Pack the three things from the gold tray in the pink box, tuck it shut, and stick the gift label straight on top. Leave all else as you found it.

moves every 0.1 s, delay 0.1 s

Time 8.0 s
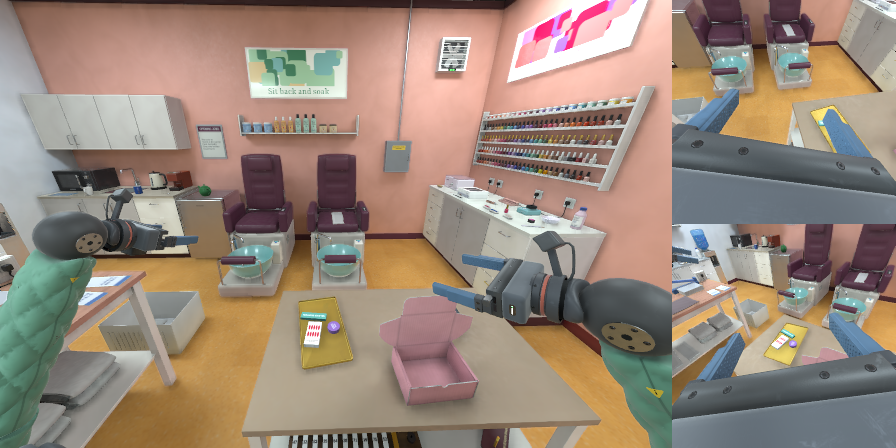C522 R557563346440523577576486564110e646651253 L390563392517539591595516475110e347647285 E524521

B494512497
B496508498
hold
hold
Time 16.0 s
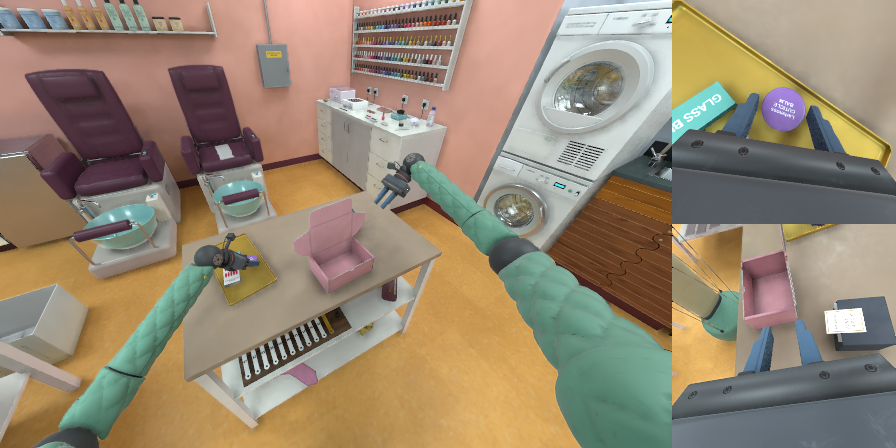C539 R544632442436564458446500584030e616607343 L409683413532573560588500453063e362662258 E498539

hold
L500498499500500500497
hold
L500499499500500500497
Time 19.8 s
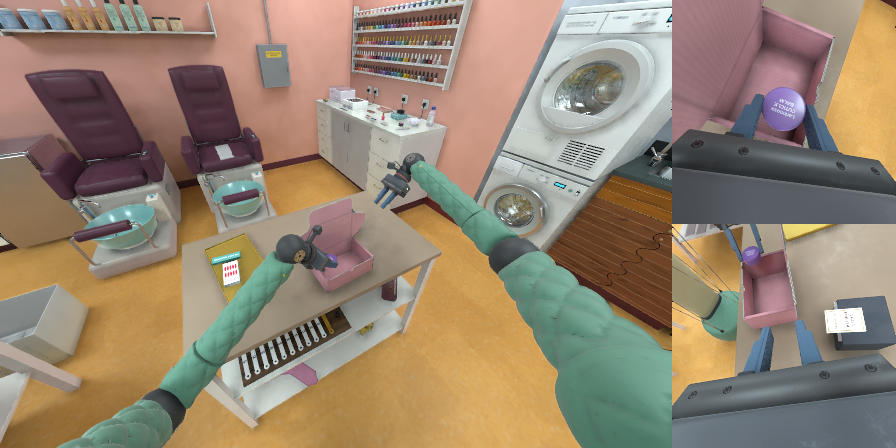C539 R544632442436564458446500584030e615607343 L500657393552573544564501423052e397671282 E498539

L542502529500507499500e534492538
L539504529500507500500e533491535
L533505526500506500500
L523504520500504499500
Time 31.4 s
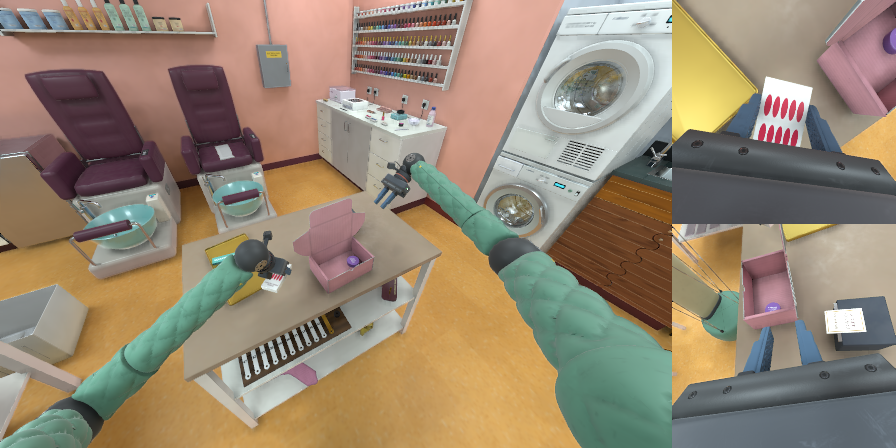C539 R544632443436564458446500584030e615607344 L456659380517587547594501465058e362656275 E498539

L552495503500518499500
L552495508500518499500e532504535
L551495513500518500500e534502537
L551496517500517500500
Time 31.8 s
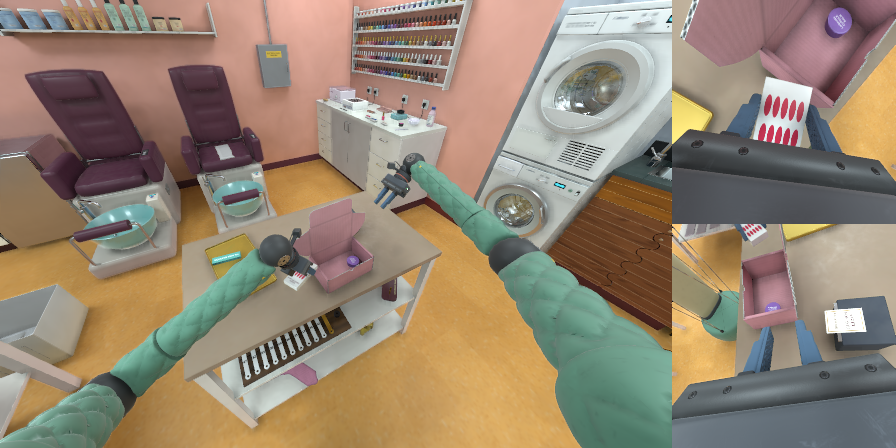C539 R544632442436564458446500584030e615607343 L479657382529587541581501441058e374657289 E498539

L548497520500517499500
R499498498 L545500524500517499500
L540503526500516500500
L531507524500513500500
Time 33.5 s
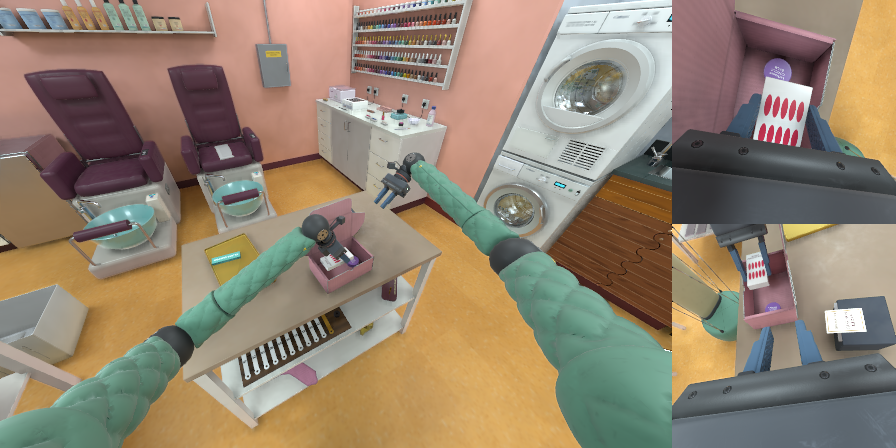C539 R544632442436564458446500584030e615607343 L507661399542587527554500416058e391653308 E498539

L496522504e504507494
L495530505e503508493
L495530505e503507493
L496528503
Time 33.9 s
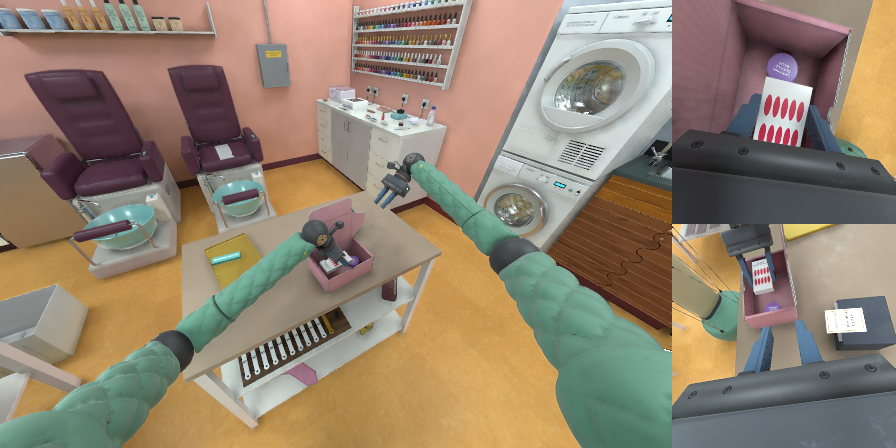C539 R544632442436564458446500584030e615607343 L505671401542587527554500416058e391656304 E498539

L498524501
L498520500
L499516499501500499515
L499508499
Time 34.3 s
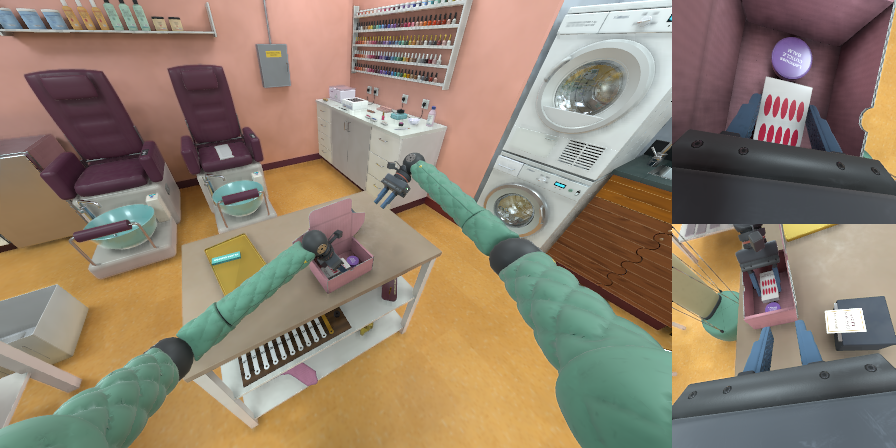C539 R544632442436564458446500584030e615607343 L505682402542587527554500416058e391658301 E498539

L499502499500500500500
hold
hold
hold
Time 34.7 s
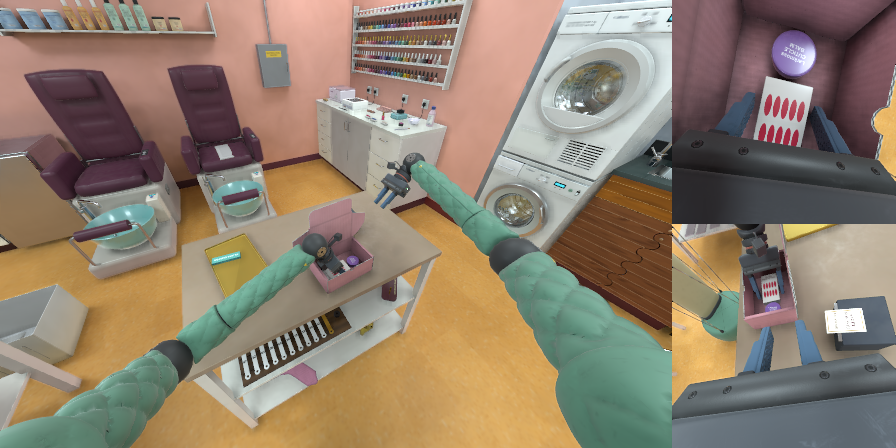C539 R544632442436564458446500584030e615607343 L505683402542587527554500416073e391658301 E498539

L500485498
L499470496
L493459491
L487453485e490491506
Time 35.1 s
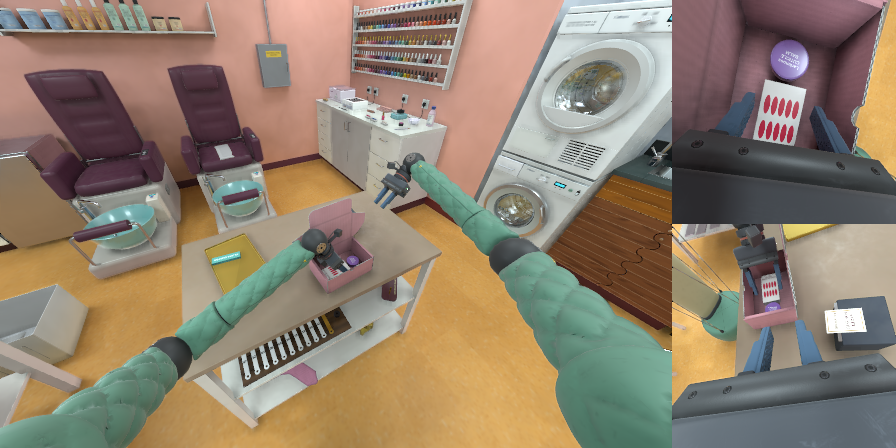C539 R544632442436564458446500584030e615607343 L504673400542587527554500416073e389656303 E498539

L482452481e486491503
L480453479e484489502
L477454478e481487502
L476454478e480487502
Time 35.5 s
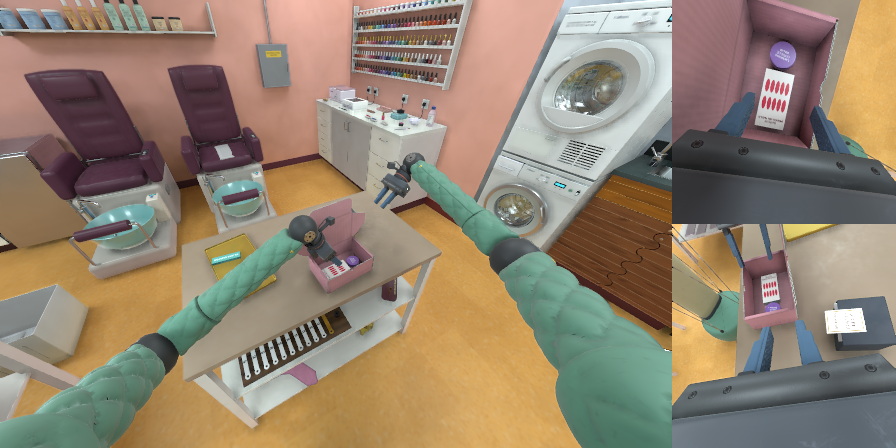C539 R544632442436564458446500584030e615607343 L496653392542586527554500416073e381651303 E498539

L471457480e478487500
L467460481
L461463483
L457469486
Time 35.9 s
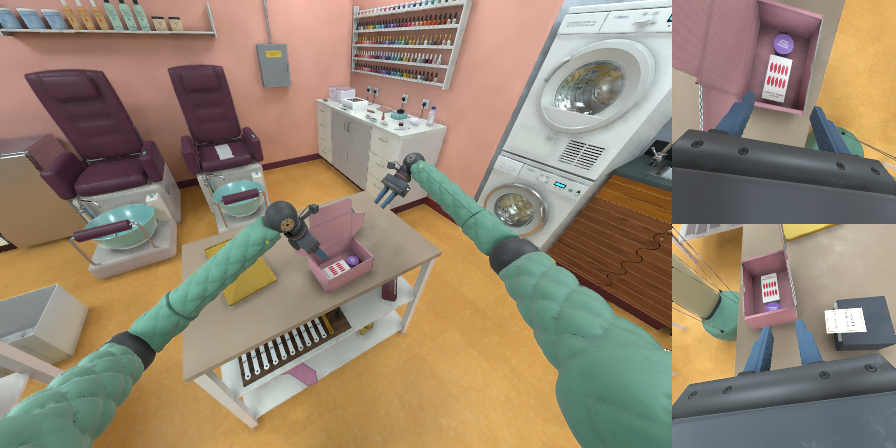C539 R544632442436564458446500584030e615607343 L482636384542587527554500416073e369645301 E498539

L452477490
L448485495e467486480
L447495501e470488477
L447503507500500500497e471488476
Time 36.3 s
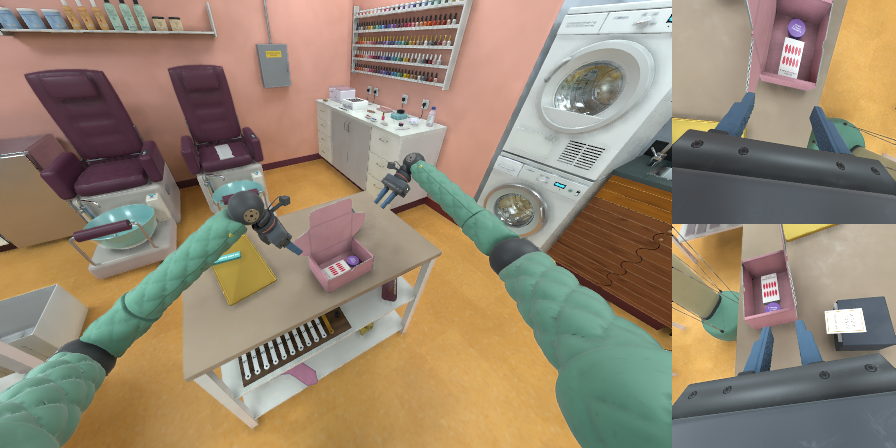C539 R544632442436564458446500584030e616607343 L460629382542587527554500416073e353638292 E498539

L449511512500500500496e475490478
L450515516e480492481
L453518520e486494485
L455519523500500500497
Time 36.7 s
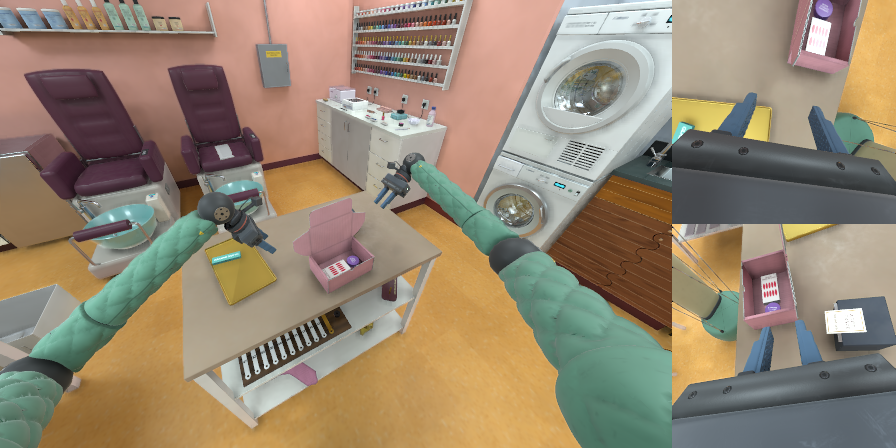C539 R544632442436564458446500584030e616607343 L439636389543586527553500415069e343633282 E498539

L457520525500501500500
L459519526501503499497
L459516526502505498500
L457515526502506498497
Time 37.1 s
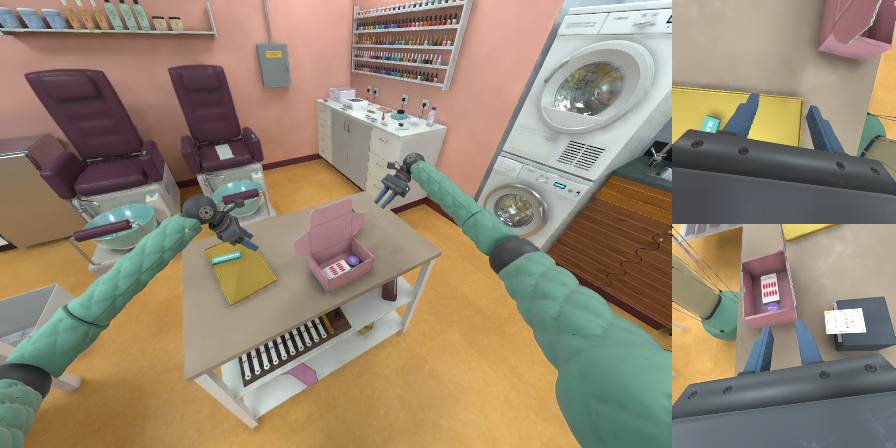C539 R544632442436564458446500584030e616607343 L420644401546585525550499413063e339631278 E498539

L456515523502506498500e503500506
L455516521502506498500e504501506
L456518517501505498500e504501506
L454520515501504499500
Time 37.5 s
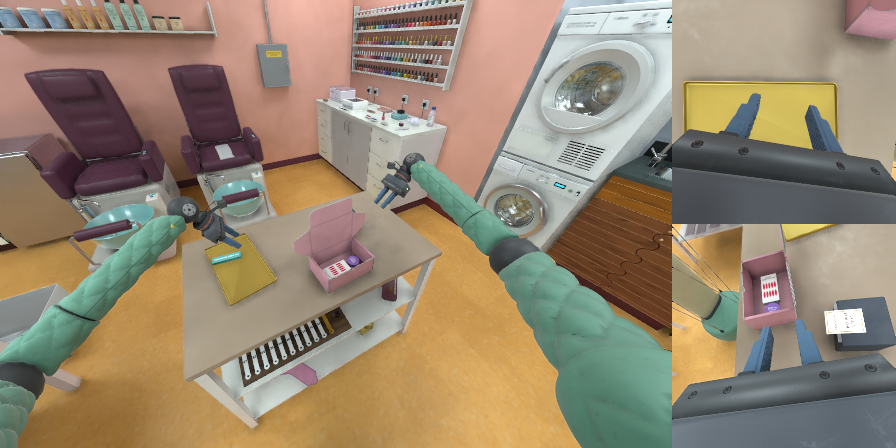C539 R544632442436565458446500584030e616607343 L400652411551583523542499409060e338629278 E498539

L456523511501504499500
L457524509501503499500
L463521507501502500500
L471516506501501500500
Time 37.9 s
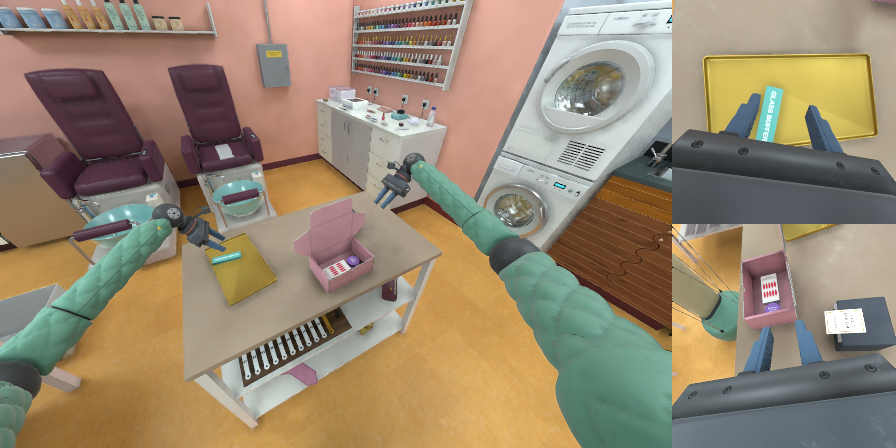C539 R545632442436565458446500584030e616607343 L382663415554582521537500407060e338629278 E498539

L484508503
hold
hold
hold
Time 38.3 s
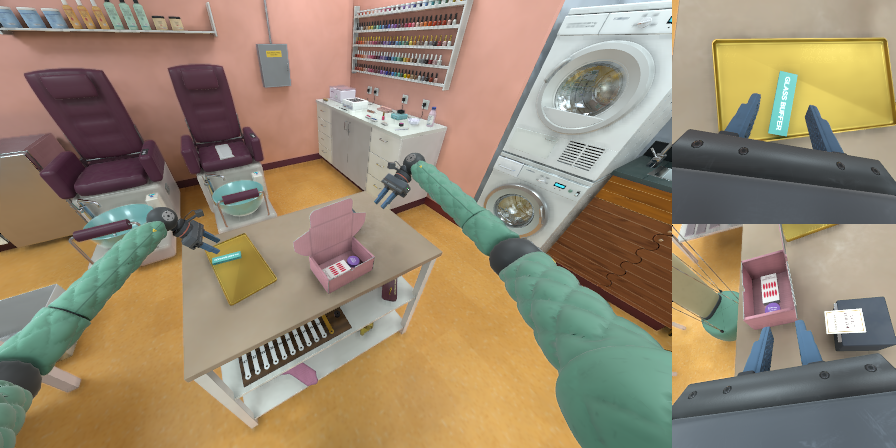C539 R545632442436564458446500584030e617607343 L378666416554582521537500407060e338628278 E498539

hold
hold
L502498499
hold
hold
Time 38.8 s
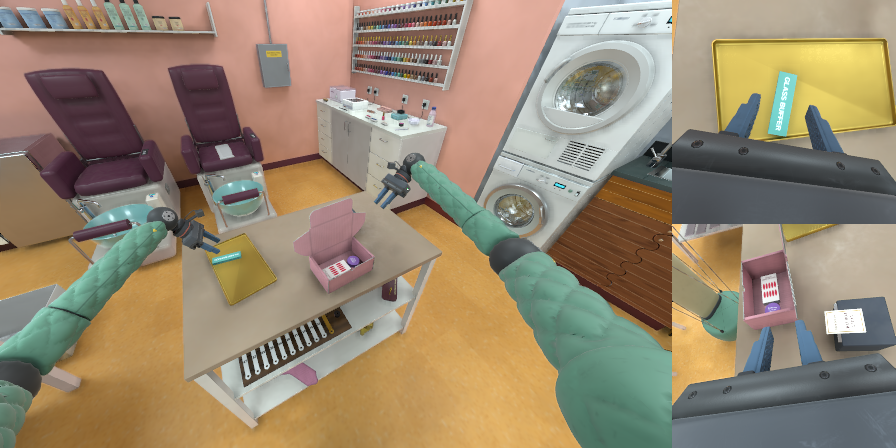C539 R545632442436564458446500584030e616607343 L378666416553582521537500407060e338629278 E498539

hold
L504507499
L507517499
L509523499e515514508
L508524499e516515508
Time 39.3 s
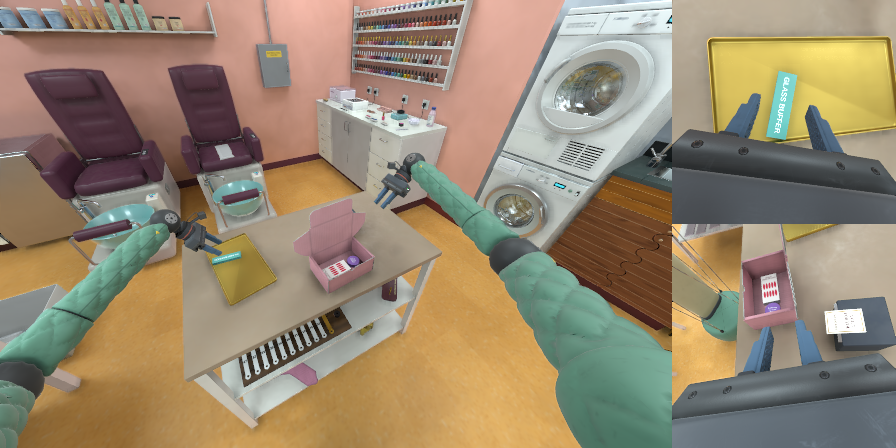C539 R545632442436564458446500584030e616607343 L380671416554582521537500407060e340631278 E498539

L506522499
L503517499
L502514499
L501512499
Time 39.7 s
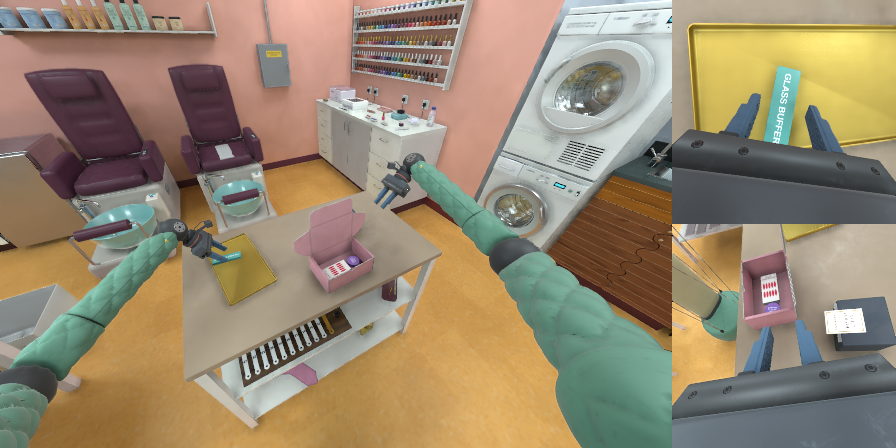C539 R545632442436564458446500584030e616607343 L382680416554582521537500407060e342635277 E498539

L501507499
hold
hold
L500498499500500500497
hold
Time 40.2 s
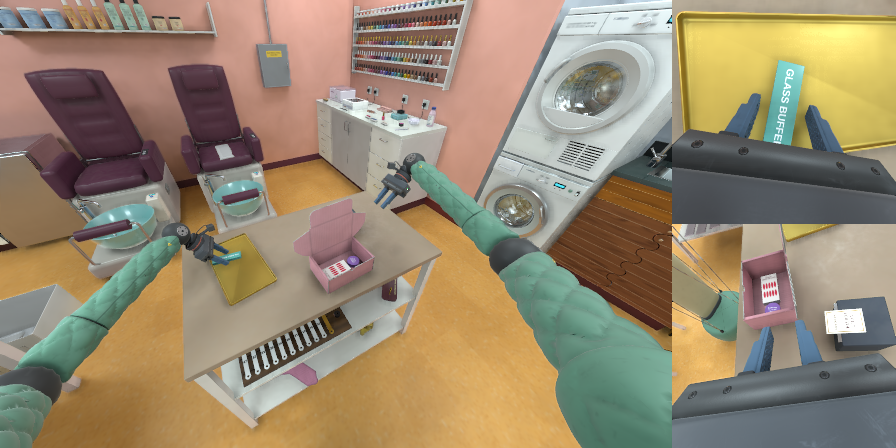C539 R545632442436564458446500584030e616607343 L382683417554582521537500407060e343636278 E498539

L501498499
L501497499500500500497
hold
L501498499500500501497
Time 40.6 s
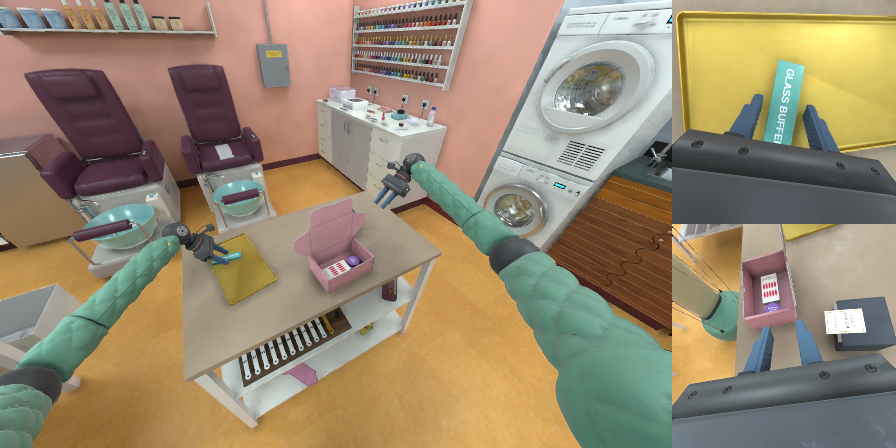C539 R545632442436564458446500584030e616607343 L382683417554582521537500407054e343635278 E498539

hold
L501498499500500500497
hold
L500498498500500500497
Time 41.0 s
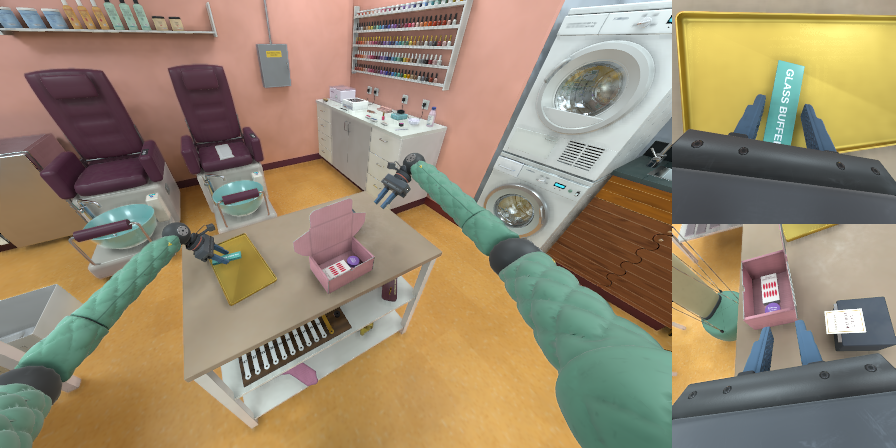C539 R545632442436564458446500584030e616607343 L382683417553582521537500407048e343635278 E498539

hold
L501498499500500500497
hold
L501498499500500500497
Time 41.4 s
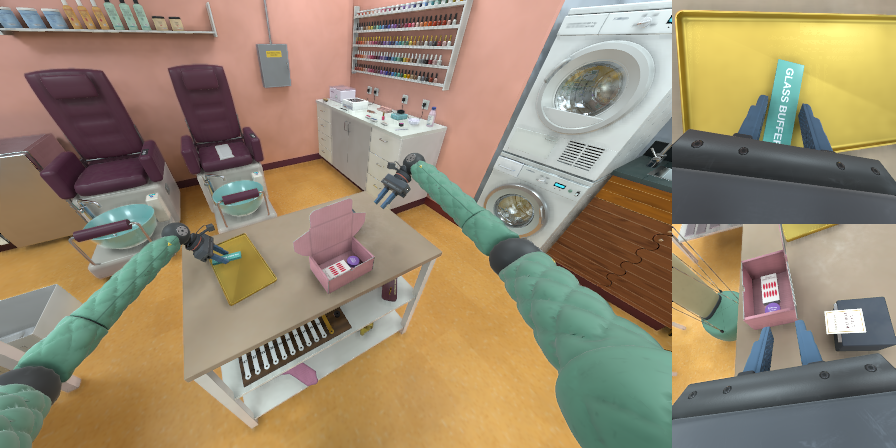C539 R545632442436564458446500584030e616607343 L382683416554582521537499407042e343635278 E498539

hold
L500498499501500500497
hold
L501498499500500500497
